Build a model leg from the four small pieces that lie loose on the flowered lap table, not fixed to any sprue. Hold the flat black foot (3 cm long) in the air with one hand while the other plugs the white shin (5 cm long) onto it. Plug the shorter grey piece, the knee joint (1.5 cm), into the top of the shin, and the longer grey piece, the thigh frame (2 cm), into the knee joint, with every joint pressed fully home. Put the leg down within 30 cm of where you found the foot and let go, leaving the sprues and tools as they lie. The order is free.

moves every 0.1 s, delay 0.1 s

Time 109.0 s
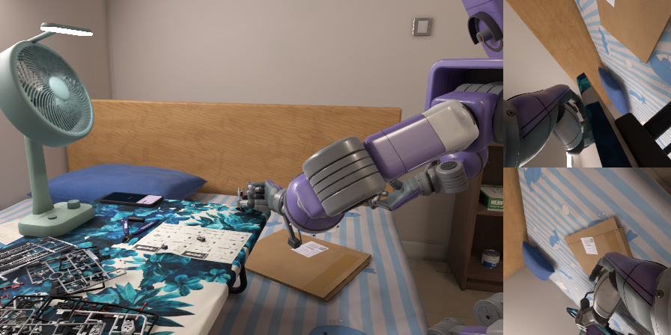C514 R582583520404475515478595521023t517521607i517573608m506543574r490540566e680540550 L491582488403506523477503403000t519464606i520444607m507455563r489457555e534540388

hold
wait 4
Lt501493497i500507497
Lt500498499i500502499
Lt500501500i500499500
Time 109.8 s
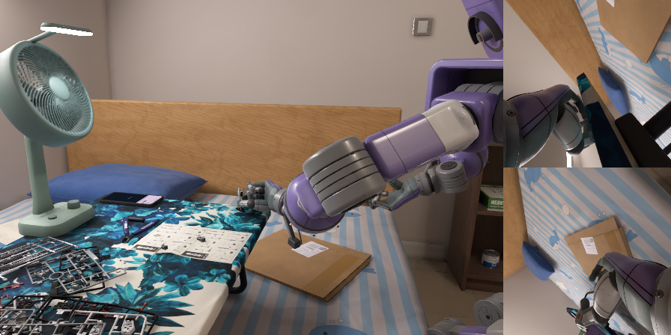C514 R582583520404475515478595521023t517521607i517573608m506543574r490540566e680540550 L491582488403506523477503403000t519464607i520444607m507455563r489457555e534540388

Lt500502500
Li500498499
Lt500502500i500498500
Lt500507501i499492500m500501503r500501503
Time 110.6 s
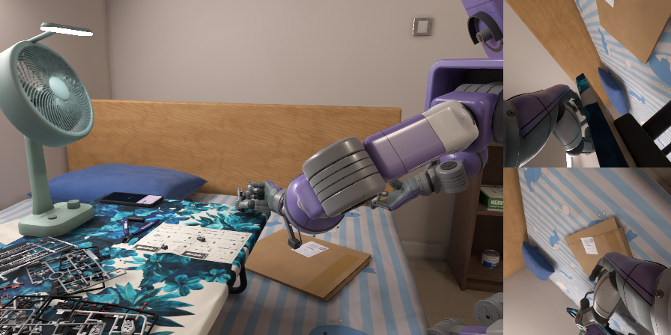C514 R582583520404475515478595521023t517521607i517573608m506543574r490540566e680540550 L491582488403506523477503403014t518474607i519433608m507456568r490459561e534541388

Lr500500503
Lm500499502
hold
Lm500500501
L500498500
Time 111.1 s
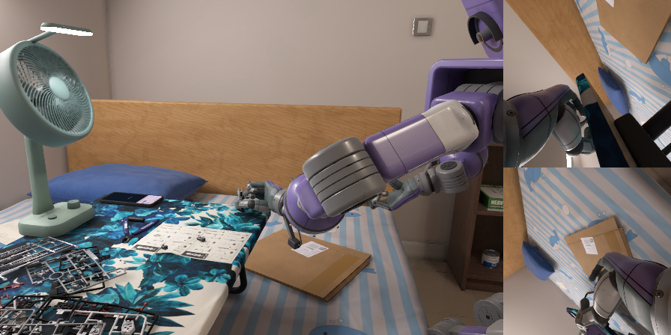C514 R582583520404475515478595521023t517521607i517573608m506543574r490540566e680540550 L491582488403506523477503403013t517473606i517434608m506456573r490460566e534541388

L501491499
L503482499
L505473499
L505468496499500499500
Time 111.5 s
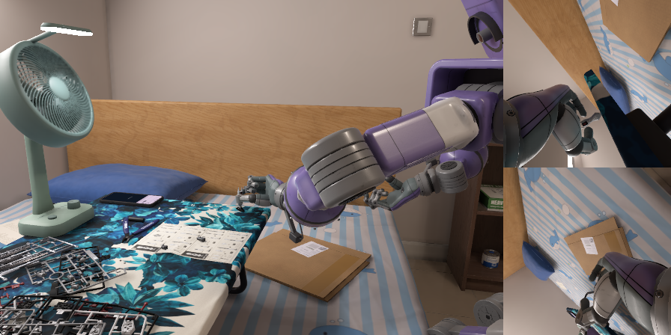C514 R582583520404475515478595521023t517521607i517573608m506543574r490540566e680540550 L492577488403506523477503403013t517473606i517434608m506457574r490460566e534537388

L502468489496502492500
L498473482493503485500e503420496
L493487476491504478500e512419497
L488499470489504474500e519434495
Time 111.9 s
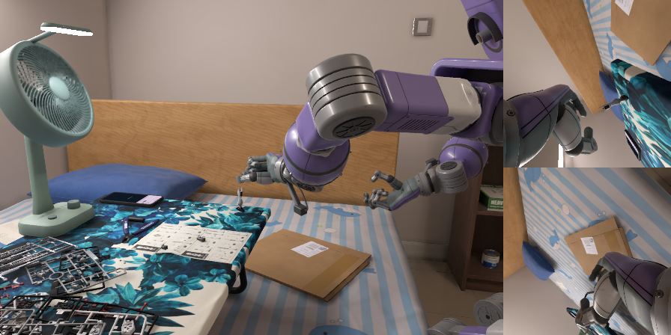C514 R582583520404475515478595521023t517521607i517573608m506543574r490540566e680540550 L493565482406523525474500403013t517473606i517434608m506457574r490460566e533512387

L485505469488505473500e520455491
L483505467488505472500
L484507468488504471500
L484507469487504472500
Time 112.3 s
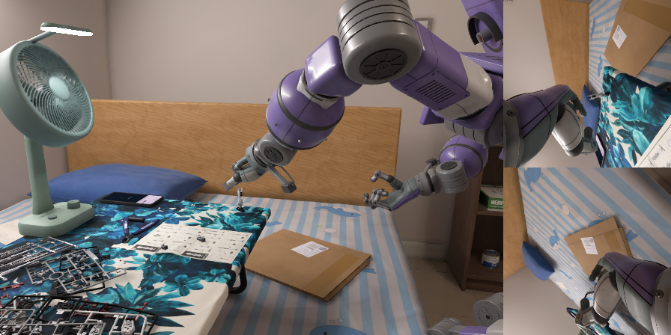C514 R582583520404475515478595521023t517521607i517573608m506543574r490540566e680540550 L487568469425561524466495406013t517473606i517434608m506457574r490460566e541493383

L484507469487505471500
L484506470487506471500
L485507470488506471500
L486508473488505473500
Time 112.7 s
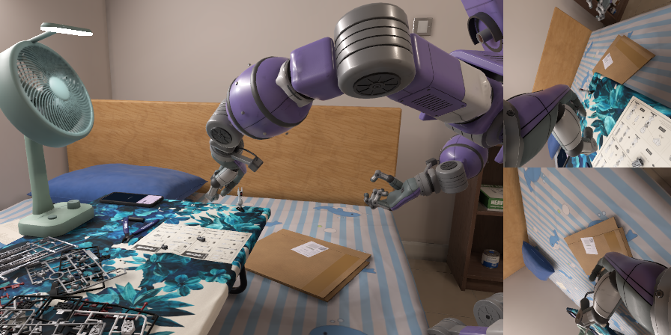C514 R582583520404475515478595521023t517521607i517573608m506543574r490540566e680540550 L481572456458589515457495410013t517473606i517434608m506457574r490460566e539498381

L489507478491504479500
L492506484493503485500e487551510
L492504484494503489500e490571512
L491508482494501488500e491576526
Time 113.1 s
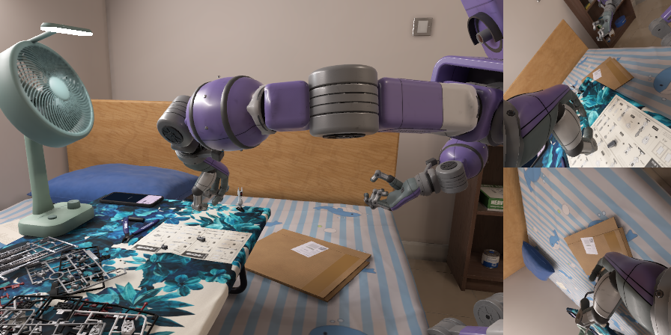C514 R582583520404475515478595521023t517521607i517573608m506543574r490540566e680540550 L478574448484598507451498413013t517473606i517434608m506457574r490460566e532514387

L492511485493500487500
L494512490493502488500
L496511494495503491500
L498514498
